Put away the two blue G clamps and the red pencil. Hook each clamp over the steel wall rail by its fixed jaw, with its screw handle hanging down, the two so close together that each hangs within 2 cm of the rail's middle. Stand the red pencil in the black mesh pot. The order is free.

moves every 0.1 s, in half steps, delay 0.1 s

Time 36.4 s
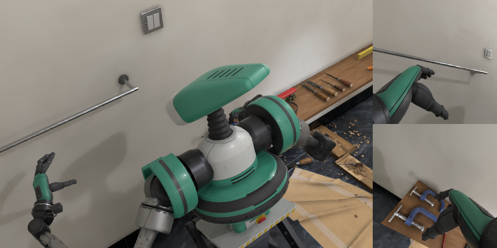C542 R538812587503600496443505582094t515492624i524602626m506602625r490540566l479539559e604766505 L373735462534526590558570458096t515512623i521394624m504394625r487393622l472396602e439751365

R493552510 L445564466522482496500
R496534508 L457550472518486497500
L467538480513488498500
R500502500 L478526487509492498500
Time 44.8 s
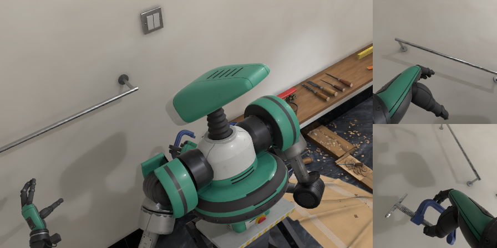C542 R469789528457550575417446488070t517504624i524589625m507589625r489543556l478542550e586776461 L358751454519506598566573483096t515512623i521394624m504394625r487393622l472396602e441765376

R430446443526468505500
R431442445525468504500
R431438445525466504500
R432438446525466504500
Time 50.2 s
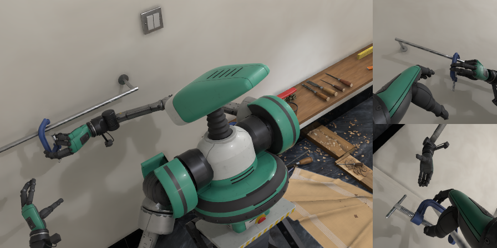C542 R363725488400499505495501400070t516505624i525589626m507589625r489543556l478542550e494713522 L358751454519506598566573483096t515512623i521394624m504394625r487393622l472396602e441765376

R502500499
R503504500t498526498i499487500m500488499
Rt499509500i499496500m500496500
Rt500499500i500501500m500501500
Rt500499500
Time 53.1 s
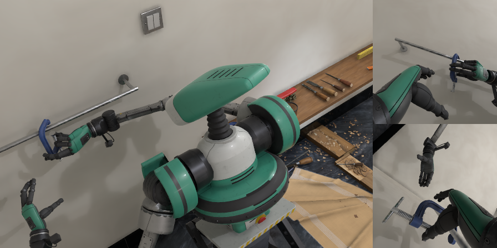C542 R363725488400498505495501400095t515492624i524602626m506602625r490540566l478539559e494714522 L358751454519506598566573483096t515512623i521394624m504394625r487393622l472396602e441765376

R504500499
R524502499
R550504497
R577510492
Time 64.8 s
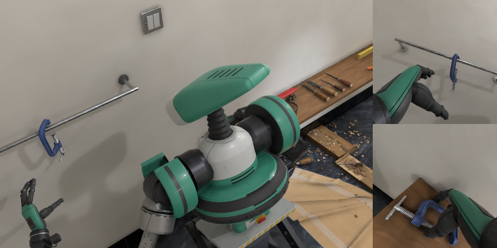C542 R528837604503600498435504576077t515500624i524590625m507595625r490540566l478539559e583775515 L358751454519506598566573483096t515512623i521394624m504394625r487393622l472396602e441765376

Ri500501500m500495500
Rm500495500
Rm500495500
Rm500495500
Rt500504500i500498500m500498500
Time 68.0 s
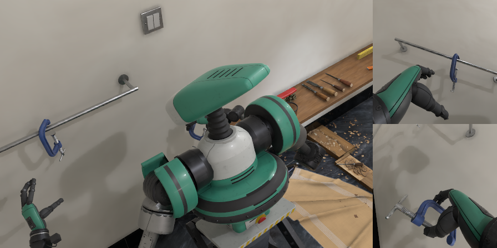C542 R487787560462588527411457515070t515503625i524587625m506588625r490543556l478542551e596773501 L358751454519506598566573483096t515512623i521394624m504394625r487393622l472396602e441765376

R435450434523470518500e481508512
R436452435525472516500
R436452435525472516500
R436452435525472516500
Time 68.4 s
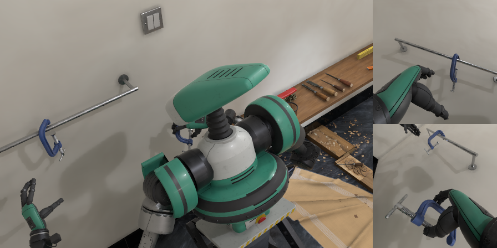C542 R473777547447578533416447488070t516503625i524587625m506587625r490543556l478542551e593775504 L358751454519506598566573483096t515512623i521394624m504394625r487393622l472396602e441765376

R436452435526474515500
R436454438528476517500t499534496i498485499m500484497
R436454438529476516500
R437454440529476516500e448510527
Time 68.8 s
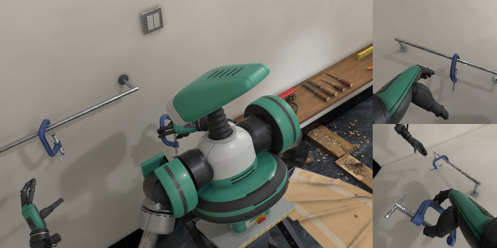C542 R456766533431564536427444460070t516503625i523587625m506587625r490543556l478542551e583777510 L358751454519506598566573483096t515512623i521394624m504394625r487393622l472396602e441765376

R437454440529476516500e443508528
R437454440529476516500e440502530
R437454440529476516500t498533496e438498534
R438454441530474517500e435494537
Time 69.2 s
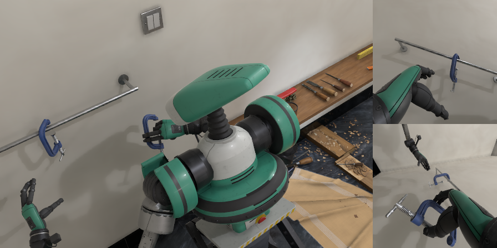C542 R444758522421550535440447440070t516503625i523587625m506587625r490543556l478542551e573779514 L358751454519506598566573483096t515512623i521394624m504394625r487393622l472396602e441765376

R438456441529474516500e430490540
R437456443529476516500
R436456441529476516500
R436456441529476516500t497533497m501484498
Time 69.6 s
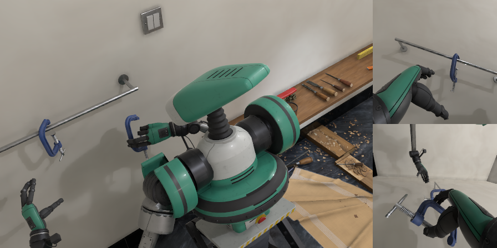C542 R430749510411535530457457421070t516503624i523587625m506587625r490543556l478542551e559777522 L358751454519506598566573483096t515512623i521394624m504394625r487393622l472396602e441765376

R437454443529476516500
R437456443529476516500
R435456444530476517500
R435456444529476516500e416440531
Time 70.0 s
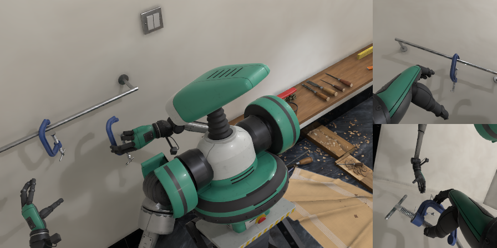C542 R416739498404520520475471408070t515503624i524587625m508587625r490543556l478542551e543769530 L358751454519506598566573483096t515512623i521394624m504394625r487393622l472396602e441765376

R435454444529476516500e414436522
R432454443529476516500e413432511
R426454445529476516500e411434495
R421458452524480512500e411438482
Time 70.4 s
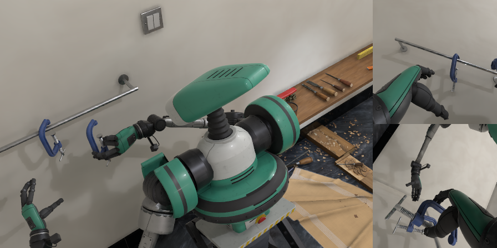C542 R401730486400506506493490401070t515503624i524587625m508587625r490543556l478542551e526757535 L358751454519506598566573483096t515512623i521394624m504394625r487393622l472396602e441765376

R417466460516486508500e416434478
R421474472509492506500e430434477
R431480485e445444476
R448486491e460460477
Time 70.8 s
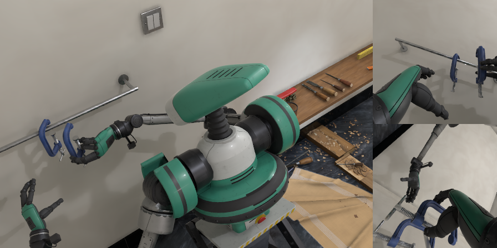C542 R385724479400501498502500400069t514503624i524587625m508588625r490543556l478542551e509744531 L357751454519506598566573483096t515512623i521394624m504394625r487393622l472396602e441765376

R463490498t500533497i499485500m499484497e471476482
R480492500
R493496500
hold
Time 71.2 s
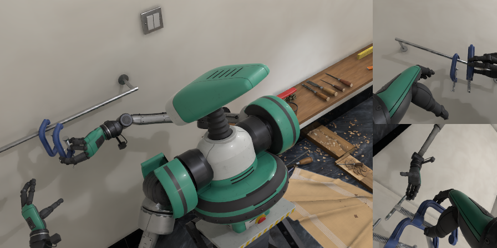C542 R378723478400501498502500400069t515503624i524587626m507588625r490543556l478542551e502738527 L358751454519506598566573483096t515512623i521394624m504394625r487393622l472396602e441765376

hold
hold
hold
R496500511501502502500
R490502520e500498500
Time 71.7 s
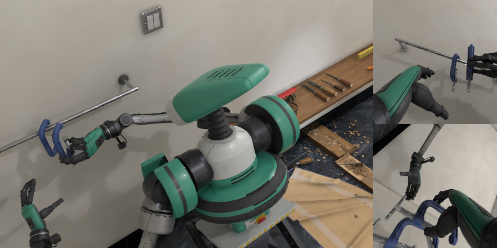C542 R378723478400500498502500400069t515503624i524587626m507588625r490543556l478542551e502738527 L358751454519506598566573483096t515512623i521394624m504394625r487393622l472396602e441765376

R484506529500504503500e499496498
R479506536498506504500t501533497i498484499m499483497e498496497
R474502542498506504500e491494492
R470500543e486490488
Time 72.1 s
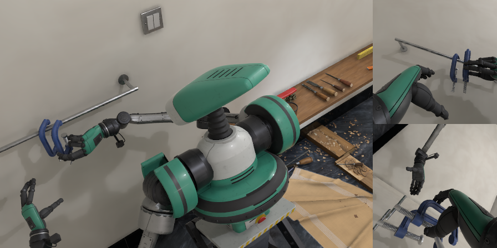C542 R374724485400499501499500400069t515503624i524587626m507588625r490543556l478542551e502738527 L358751454519506598566573483096t515512623i521394624m504394625r487393622l472396602e441765376

R470498537e483484488
R473500530501500502500e483480488
R480500523e486482488
R486504515e490488487
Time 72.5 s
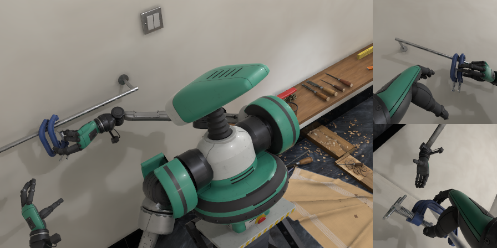C542 R368725493400498502498500400069t516503624i524587626m507587625r490543556l478542551e499735524 L358751454519506598566573483096t515512623i521394624m504394625r487393622l472396602e441765376

R492504506e495494494
R497504502e497496500
Re500498503
R501498502
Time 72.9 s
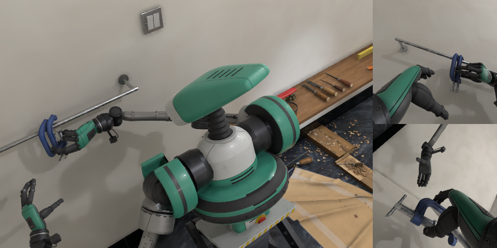C542 R367727494400498502498500400069t516503624i524587626m507587625r490543556l478542551e497734522 L358751454519506598566573483096t515512623i521394624m504394625r487393622l472396602e441765376

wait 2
Rt498533497m499484497
hold
R502498499
R503500498t498525498i499488499m500488498
Rt499509500i500496500m500496500e501494504
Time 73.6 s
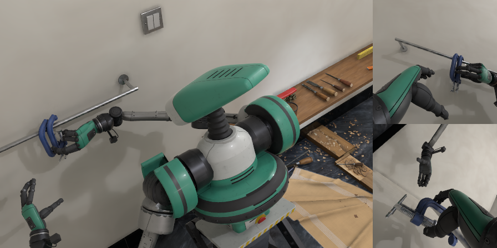C542 R367727494400498502498500400069t516503624i524587626m507587625r490543556l478542551e497734522 L358751454519506598566573483096t515512623i521394624m504394625r487393622l472396602e441765376

Rt500499500i500501500m500501500
Rt500499500i500501500m500501500
Rt499498500i500502500m500502500
Rt499498500i500502500m500502500
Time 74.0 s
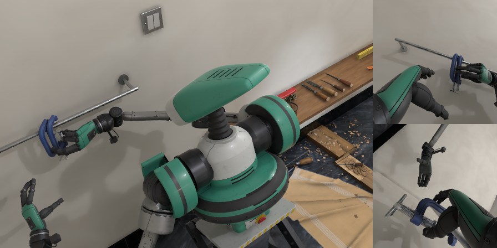C542 R367727494400497502498500400074t517500624i524589625m507589625r490543556l478542551e498733523 L358751454519506598566573483096t515512623i521394624m504394625r487393622l472396602e441765376

Rt499495500i499506500m500507500r500499502l500499501
Rt499491500i499508501m499511500r500497503l500500503
Rt499494500r500498506l500499504
Ri500506500r500499504l501498506
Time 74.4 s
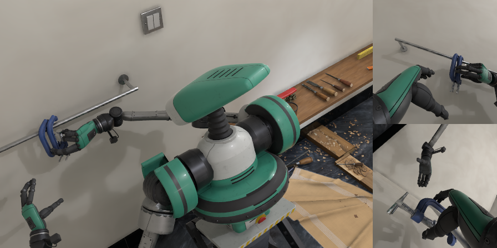C542 R367727494400498502498500400090t515493624i524597626m507598625r490541558l478542553e498733523 L358751454519506598566573483096t515512623i521394624m504394625r487393622l472396602e441765376

Rr500500503
Rr500501504l500499502
Rr500500504l500500502
hold
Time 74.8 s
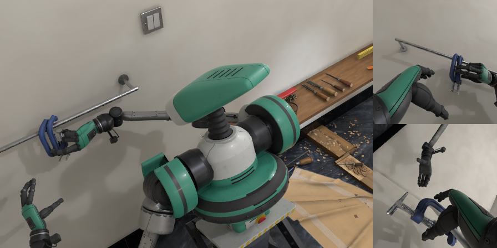C542 R367727494400498502498500400094t515492624i524601626m506601625r490540563l478540558e498733523 L358751454519506598566573483096t515512623i521394624m504394625r487393622l472396602e441765376

hold
R517500500r500500501
R537502500l501499501e531502544
R562508499e549504566
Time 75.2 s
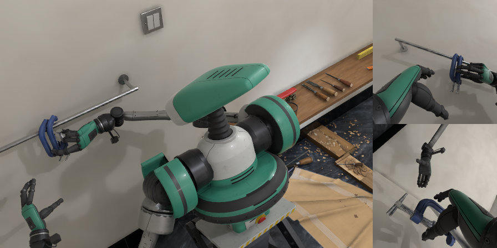C542 R369727494400498502498500400094t515492624i524601626m506601625r490540566l478540559e498733524 L358751454519506598566573483096t515512623i521394624m504394625r487393622l472396602e441765376

R580514493e563510570
R597528482e574526565
R605538476497498500500e580538553
R606544488497496502500e588560537
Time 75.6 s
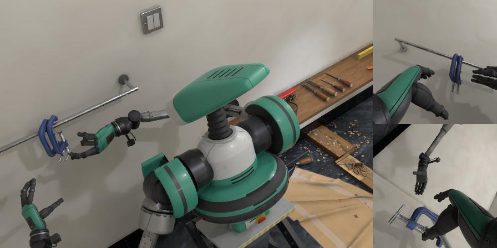C542 R386731491400497503497500400094t515492624i524601626m506601625r490540566l479539560e511736538 L358751454519506598566573483096t515512623i521394624m504394625r487393622l472396602e441765376

R604550505495494506500
R598552527493492510500e602616486
R592554543491492512500e605632453
R587556552490492513500e600626427
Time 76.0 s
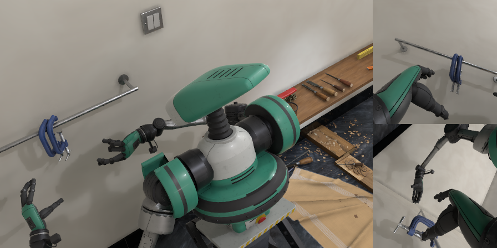C542 R407741492400493499502496400094t515492624i524601626m506601625r490540566l479539560e530752542 L358751454519506598566573483096t515512623i521394624m504394625r487393622l472396602e441765376

R585558556490492513500e592608413
R585560556491492514500e581588409
R586562558491492514500e569572405
R586560558491492514500e544566379
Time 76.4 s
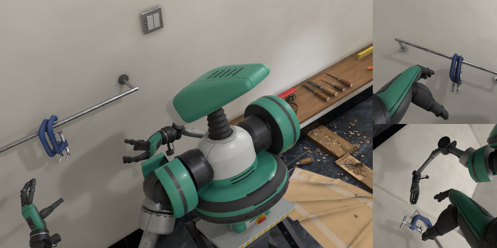C542 R428755504402483493509489401094t515492624i524601626m506601625r490540566l479539560e553777521 L358751454519506598566573483096t515512623i521394624m504394625r487393622l472396602e441765376

R584558559491494512500e511558352
R586562558492496509500e491542352
R590560557491498504500e487522382
R595558553492500499500e506510428
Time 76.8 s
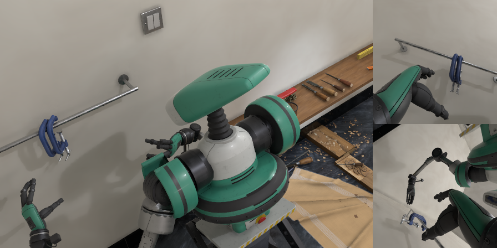C542 R444765513403476490514485402094t515492624i524601626m506601625r490540566l479539560e554785500 L358751454519506598566573483096t515512623i521394624m504394625r487393622l472396602e441765376

R598550551492500496500e531504464
R602542549494504492500
R603536547494506489500
R606530545495510484500
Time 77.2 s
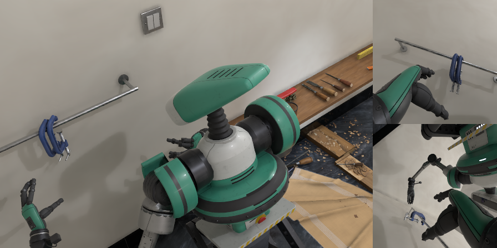C542 R465774523402480492512480403094t515492624i524601626m506601625r490540566l479539560e560787490 L358751454519506598566573483096t515512623i521394624m504394625r487393622l472396602e441765376

R609524545496512481500
R611518544498516477500
R610514543498518474500
R608512541497518472500
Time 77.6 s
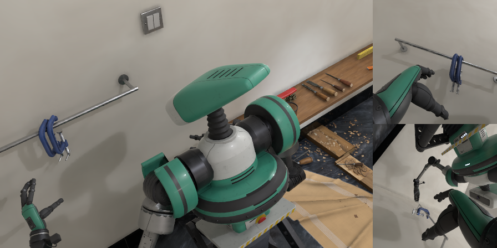C542 R487778532400494502500477403094t515492624i524601626m506601625r490540566l479539560e575784487 L358751454519506598566573483096t515512623i521394624m504394625r487393622l472396602e441765376

R611510541496518471500
R611510541496518471500
R610512543498520471500
R606516545498520471500
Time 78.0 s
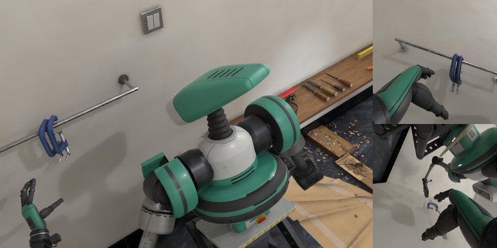C542 R510781540402514514483476404094t515492624i524601626m506601625r490540566l479539560e590779483 L358751454519506598566573483096t515512623i521394624m504394625r487393622l472396602e441765376

R606518548497520472500e552468493
R603522550495522474500e546468495
R601526551495524474500
R598530554497526472500
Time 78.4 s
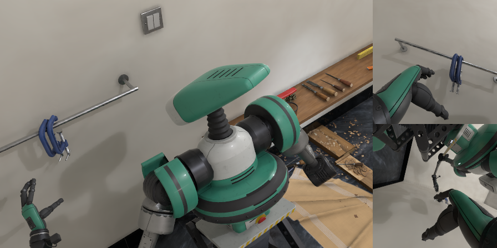C542 R532785550410533528464479409094t515492624i524601626m506601625r490540566l479539560e600773481 L358751454519506598566573483096t515512623i521394624m504394625r487393622l472396602e441765376

R593534557496526475500
R590538560496526475500
R587542562496528475500e522482516
R584544565498530477500e519484518
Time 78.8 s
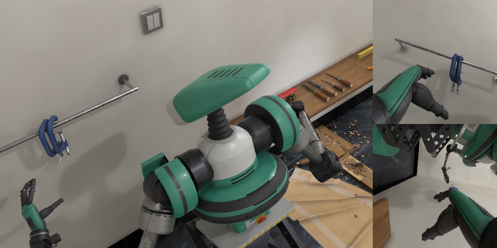C542 R552792562423548542446485417094t515492624i524601626m506601625r490540566l479539560e605769482 L358751454519506598566573483096t515512623i521394624m504394625r487393622l472396602e441765376

R582546566496530478500e514488522
R578546564496528478500e509490526
R574546565497528480500e508490527
R565540556498526481500
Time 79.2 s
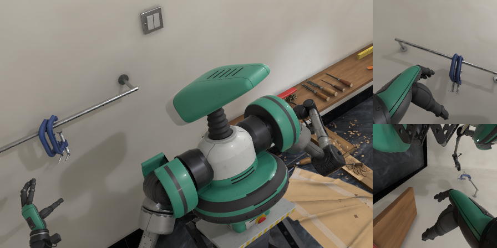C542 R571803578443561555427493432094t515492624i524601626m506601625r490540566l479539560e609765489 L358751454519506598566573483096t515512623i521394624m504394625r487393622l472396602e441765376

R555534546498522484500
R542526536498516487500
R530520527498512491500
R518510514
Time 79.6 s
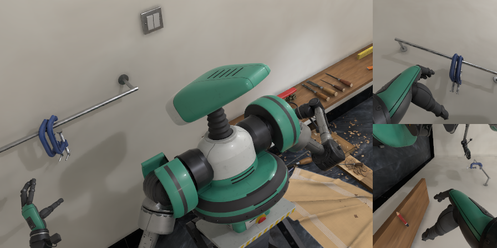C542 R581808585455566560420499441094t515492624i524601626m506601625r490540566l479539560e609764492 L358751454519506598566573483096t515512623i521394624m504394625r487393622l472396602e441765376

hold
hold
hold
E498500
E481500
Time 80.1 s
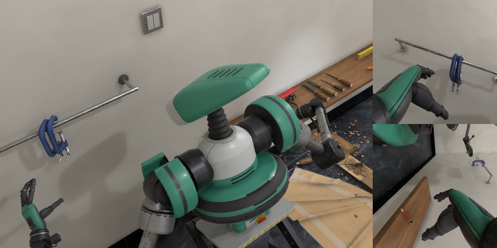C542 R582809586457567561418500442094t515492624i524601626m506601625r490540566l479539560e609764493 L358751454519506598566573483096t515512623i521394624m504394625r487393622l472396602e441765376

R500500500 E451500
E418500
E396500
E395500
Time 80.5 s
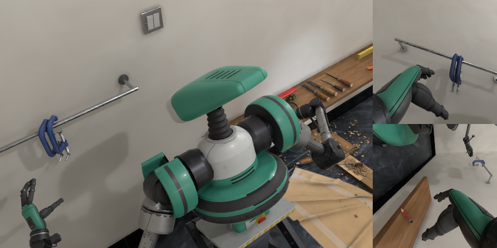C542 R582809586457567561418500442094t515492624i524601626m506601625r490540566l479539560e609764493 L358751454519506598566573483096t515512623i521394624m504394625r487393622l472396602e441765376

E416500
hold
hold
hold
